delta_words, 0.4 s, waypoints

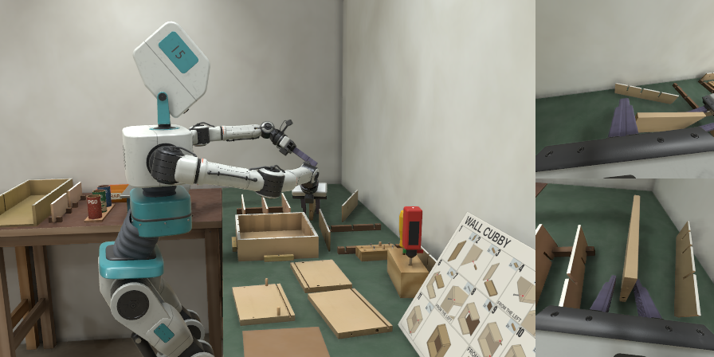R 163 542 2059, 9 71 70, 99 1 -14, 40. L 194 395 2289, 78 56 -28, -14 -27 -95, 0. Base. Camera 577, 0 20 98, 100 2 0

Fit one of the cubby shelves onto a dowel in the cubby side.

R right 1 down 1 away 2 tipaway 0 close 40 L open 1 B500500500
